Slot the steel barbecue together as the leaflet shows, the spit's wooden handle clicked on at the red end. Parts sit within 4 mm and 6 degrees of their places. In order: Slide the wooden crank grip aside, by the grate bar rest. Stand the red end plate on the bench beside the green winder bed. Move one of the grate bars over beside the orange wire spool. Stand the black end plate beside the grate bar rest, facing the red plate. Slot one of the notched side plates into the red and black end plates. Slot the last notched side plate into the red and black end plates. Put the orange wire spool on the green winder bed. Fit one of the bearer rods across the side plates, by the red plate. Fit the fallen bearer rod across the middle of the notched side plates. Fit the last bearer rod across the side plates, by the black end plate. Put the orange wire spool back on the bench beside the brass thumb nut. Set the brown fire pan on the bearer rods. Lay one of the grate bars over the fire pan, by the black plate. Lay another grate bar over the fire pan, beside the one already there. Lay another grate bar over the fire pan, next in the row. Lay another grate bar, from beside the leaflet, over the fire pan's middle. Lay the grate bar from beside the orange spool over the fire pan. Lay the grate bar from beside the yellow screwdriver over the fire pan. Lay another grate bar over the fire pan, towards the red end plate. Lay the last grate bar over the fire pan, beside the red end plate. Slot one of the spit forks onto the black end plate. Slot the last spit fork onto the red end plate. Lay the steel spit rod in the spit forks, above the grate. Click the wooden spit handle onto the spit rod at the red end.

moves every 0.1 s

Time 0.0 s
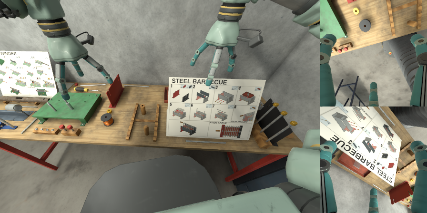C546 R547553344500600500401500484142t500418647i571541647m429541647e603516308 L433559335500600500599500516142t500582647i571459647m429459647e388517284

R500499499 L500499499t500499500i499501500m501501500
L504503501500504500500t500491500i492505500m508505500
L512510506500512500500t500488500i490506500m510506500
L522521513500522500500t500489500i490505500m510505500
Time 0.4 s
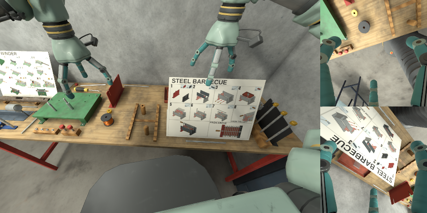C546 R547553345500600500401500484142t500418647i571541647m429541647e603516308 L436561336500600500600500508128t500572647i562464647m438464647e389517285

L530529519500530500500t500492500i491505500m510505500
L535535523500536500500t500494500i490505500m510505500
L538537524500538499500t500495500i490506500m510506500
L538537524501539499500t500495500i491506500m509506500
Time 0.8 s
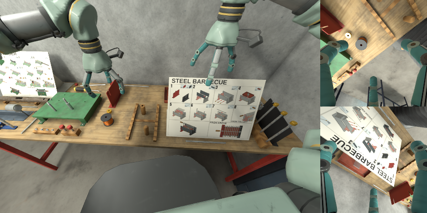C546 R547553345500600499401500484142t500418647i571541647m429541647e602516308 L448573345500600499594500466105t500564647i551470647m449470647e397522294

L538537524501538499500t500493500i490506500m510506500
L538537523501538500500t500492500i490506500m510506500
L538537523500538500500t500492500i490506500m510506500
L538537524500539499500t500492500i490506500m510506500
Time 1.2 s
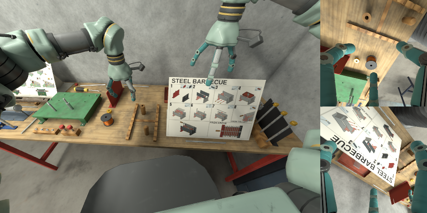C546 R547553344500600500401500484142t500418647i571541647m429541647e602516308 L461587353500600499568500427082t500555647i540477647m460477647e409529303

L537537524500539499500t500491500i489506500m510506500
L533533521501535499500t500491500i489506500m511506500
L527527517501529500500t500489500i495503500m505503500
L518518511501519500500t500488500i495503500m505503500
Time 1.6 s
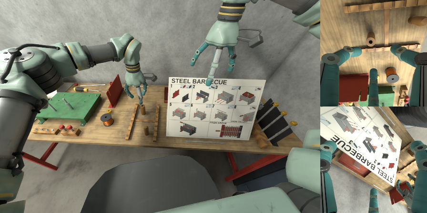C546 R547553344500600499401500484142t500418647i571541647m429541647e602516307 L473598361500600499533499406058t500543647i530483647m470483647e422535310

L509508505501510499500t500488500
Lt500495499i492504498m508504498
Lt500484495i478512491m521512491
Lt500494498i494503498m506503498
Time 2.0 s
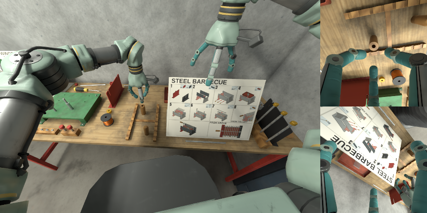C546 R547553344500600500401500484142t500418647i571541647m429541647e602516307 L474600362501600500528500404028t500528645i516490643m483490643e425537311

Lt500486496i489507495m511507495
Lt500505503i512493505m488493505
Li511494504m489494504
L499498497
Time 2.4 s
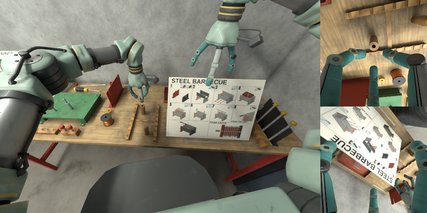C546 R547553344500600499401500484142t500418647i571541647m429541647e602516307 L474600362501600500528500404040t500530647i523486646m476486646e425537311

hold
hold
hold
L499500498
L500507498
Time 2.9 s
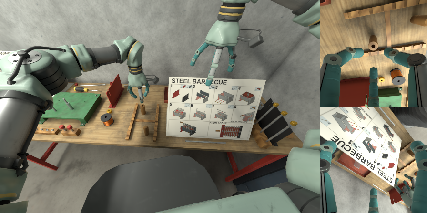C546 R547553344500600499401500484142t500418647i571541647m429541647e602516307 L474600362501600500528500404045t500531647i526485647m474485647e424537311

L500517498500500501500
L500528498
L499534498e501527504
L499535498
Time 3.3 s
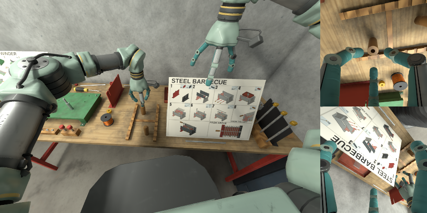C546 R547553344500600499401500484142t500418647i571541647m429541647e602516308 L474608362500600500528500404045t500531647i526485647m474485647e425542312

L499532498
L499524498
L499516499
L499507499
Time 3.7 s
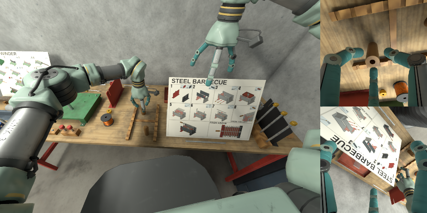C546 R547553344500600499401500484142t500418647i571541647m429541647e602516307 L474618361500600500528500404045t500531647i526485647m474485647e424549312

R499498498
hold
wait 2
L499498498
L500492498
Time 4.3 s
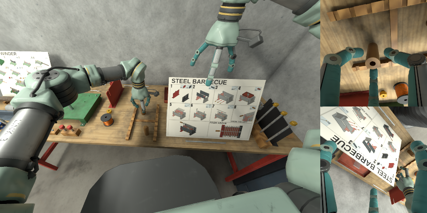C546 R547553344500600499401500484142t500418647i571541647m429541647e602516307 L474619361500600500528500404045t500531647i526485647m474485647e424550313

L500484499
L500469499
L499458499
L499454498
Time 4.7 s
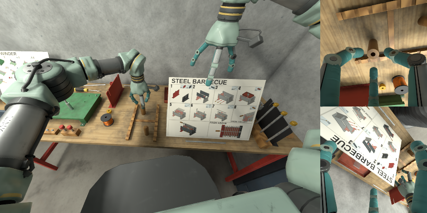C546 R547553344500600499401500484142t500418647i571541647m429541647e602516307 L475608361500600500528500404045t500531647i526485647m474485647e424544312

L499459498
L499473498
hold
hold
